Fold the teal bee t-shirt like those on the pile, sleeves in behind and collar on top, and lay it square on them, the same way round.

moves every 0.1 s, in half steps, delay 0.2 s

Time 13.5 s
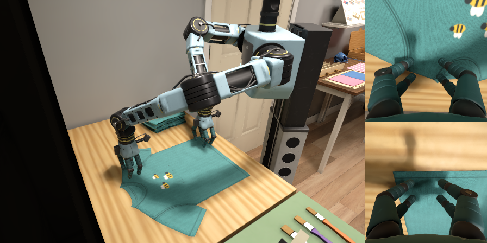C531 R523659474500600500553500415044t519470631i519530631m481530631r481470631e516549527 L449659426500600500555500417045t519531631i519469631m481470631r481530631e511568398

R503500503500498500500
hold
hold
hold
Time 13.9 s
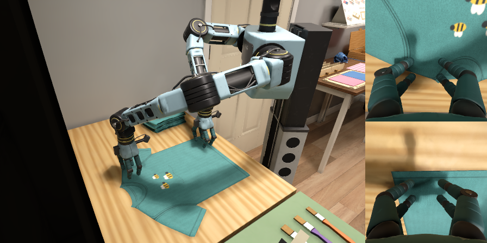C531 R523659473500600500554500416044t519470631i519530631m481530631r481470631e516550527 L449659426500600500554500416045t519531631i519469631m481470631r481530631e511569399

R502498501
hold
R504498502 L503496503
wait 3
L504498502
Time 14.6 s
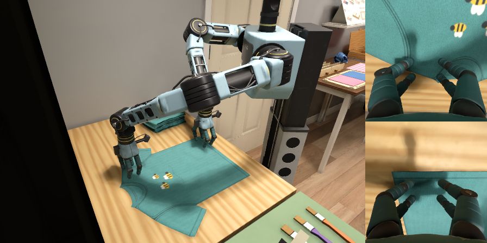C531 R523659473500600500554500416044t519470631i519530631m481530631r481470631e516550527 L449659426500600500554500416045t519531631i519469631m481470631r481530631e511568399

R502502501 L504502502
R502508501e496516505 L506506501499502502500
R502510501e493522510 L506510501
R501512503e493524510 L507512503
R501512503e495524507 L507512503
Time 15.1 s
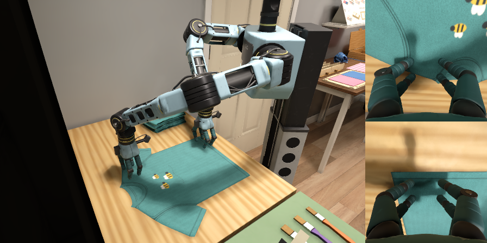C531 R523660473500600500554500416044t519470631i519530631m481530631r481470631e515551527 L449660426500600500554500416045t519531631i519469631m481470631r481530631e511569399

R502512501499500502500e495520511 L507512503
R502510501e496520509 L506510501
hold
L504500502
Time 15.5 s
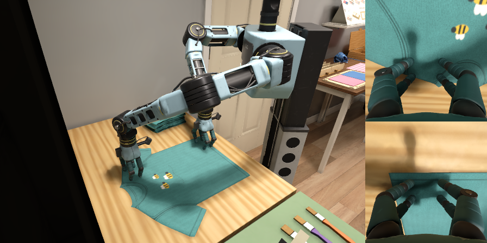C531 R523662473500600500554500416044t519470631i519530631m481530631r481470631e514555529 L450662426500600500554500416045t519531631i519469631m481470631r481530631e511569399

hold
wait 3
R501502503 L502500501
R501504503 L502502501
R504506502 L501504503
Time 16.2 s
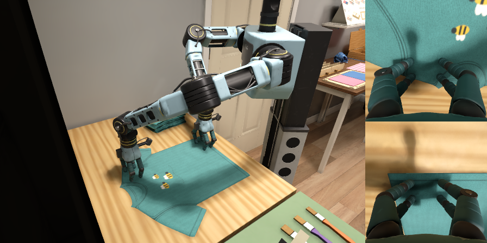C531 R523663473500600500554500416044t519470631i519530631m481530631r481470631e514556529 L450663426500600500554500416045t519531631i519469631m481470631r481530631e512570399

R504506502 L501504503
L504504502
R502506501 L504504502
R502504501 Lm500499500
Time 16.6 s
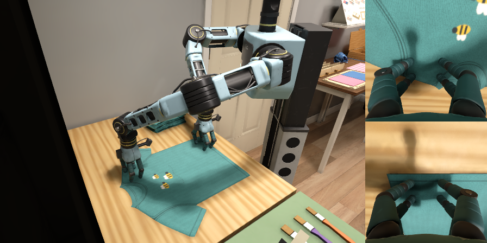C531 R523664473500600500554500416044t519470631i519530631m481530631r481470631e514557529 L450664426500600500554500416045t519531631i519470631m481470631r481530631e511571399

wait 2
Lr500501500
Rm500501500
Ri500501500
Rr500499500
Rt500499501 Lt500499501
Li500500501m500498500
Rt500505500i500496500m500496500r500505500 Lt500495500i500505500m500505500r500496500
Lt500495500
Rt500505500i500495500m500495500 Lt500494500i500505500r500495500
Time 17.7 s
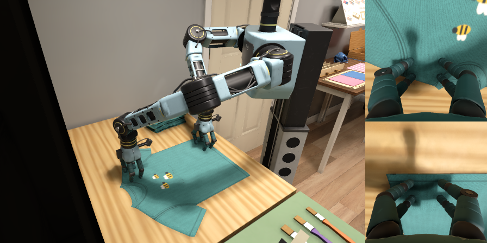C531 R523664473500600500554500416044t519469631i519530631m481530631r481469631e514557529 L450664426500600500554500416045t519531631i519469631m481470631r481531631e511571399

Rt500505500i500496500m500495500r500505500 Lt500495500i500505500m500505500r500495500
Rt500505500i500495500r500505500 Lt500494500i500505500m500505500
Rt500505500m500495500r500505500 Lt500494500i500505500m500505500r500495500
Rt500505500i500496500r500505500 Lt500494500i500505500m500505500r500496500
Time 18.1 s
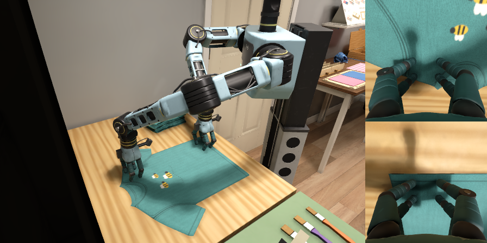C531 R523664473500600500554500416036t519474631i519527631m481526631r481473631e514557529 L450664426500600500553500415036t519526631i519474631m481474631r481526631e511571399

Rt500505500i500496500m500496500r500505500 Lt500494500i500505500m500505500r500496500
Rt500505500i500496500m500496500r500505500 Lt500494500i500505500m500505500r500496500
Rt500505500i500496500m500496500r500505500 Lt500494500i500505500m500505500r500496500
R501502503t500505500i500496500m500496500r500505500 Lt500494500i500505500m500505500r500496500
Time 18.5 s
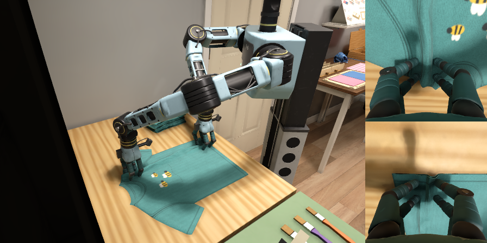C531 R523664473500600500554500416027t519480631i519523631m481522631r481478631e514557529 L450664426500600500553500415025t519520631i519479631m481480631r481521631e511571399

Rt500505500i500496500m500496500r500505500 Lt500494500i500505500m500505500r500496501
R501504503t500505500i500496500m500496500r500505500 L502502501t500494500i500505500m500505500r500496501
Rt500505500i500501500m500496500r500505500 Lt500494500i500505500m500505500r500496500
Rt500505500m500501500r500505500 L502504501t500494500i500505500m500505500r500495500
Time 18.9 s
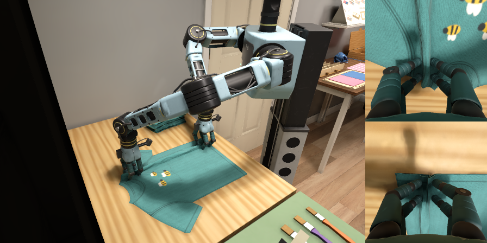C531 R523664473500600500554500416017t519485631i519519631m481518631r481484631e514557529 L450664426500600500553500415014t519514631i519484631m481485631r481517631e511571399

Rt500505500r500504500 Lt500494500i500505500m500505500r500495500
Rt500505500r500504500 Lt500494500i500505500m500505500r500495500
Rt500505500r500504500 Lt500499500i500506500m500505500r500495500
Rt500505500r500504500 Lt500500499i500507499m500506500r500495500
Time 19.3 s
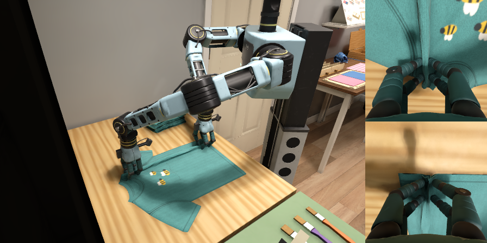C531 R523664474500600500554500416011t519492631i519519631m481517631r481489631e514557529 L450664426500600500553500415004t519508632i519488632m481490631r481511631e511571399

Rt500504500r500504500 L502504501i500502499m500506499r500494499
Rt500504500r500504500 Lm500507499r500493499
Rt500503500r500504500 Lt500491497i500512495m500512495r500488495
Ri500501500r500504500 Lt500483491i500526486m500525485r500475485
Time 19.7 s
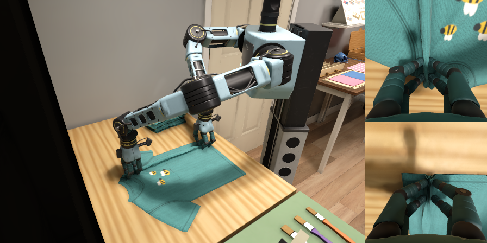C531 R523664474500600500554500416006t519497631i519520631m481518631r481493631e514557529 L450663426500600500553500416003t519509632i519490632m481492632r481510632e511571399

Rt500506497i500490497m500490497r500509496 Lt500475485i500536475m500536473r500464474
Rt500514491i500475490m500476489r500521487 Lt500475484i500537474m500537472r500463473
Rt500521485i500464480m500464480r500531476
R504502502t500521485i500464480m500466480r500531476
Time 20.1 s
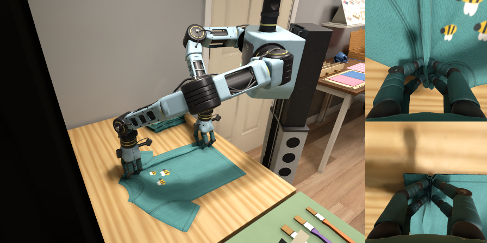C531 R523664474500600500554500416004t519499631i519520631m481518631r481497631e514557529 L450664426499600500554500416000t519507631i519491631m481493632r481510632e511571399

hold
hold
R502504501
hold
hold
hold
hold
hold
hold
L504506502
hold
L504504502
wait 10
R501500503 L502500501
R501492503e496506516 L500494500499498497500
R501482503e493510527 L500482500
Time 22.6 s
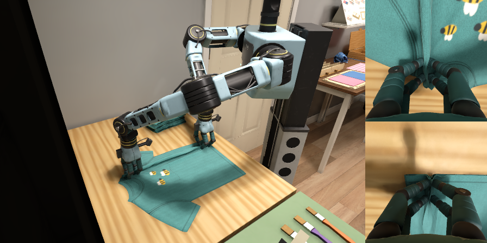C531 R523664473500600500554500416001t518500630i519518630m481515630r481498630e514557529 L450664426499600500554500416000t519507631i519491631m481493632r481510632e511571399

R500470504e491508535 L499470502500498500500
R497460507502500501500e493506532 L499458502
R494452508e495494528 L498452504501498503500
R492450509504498502500 L496448505
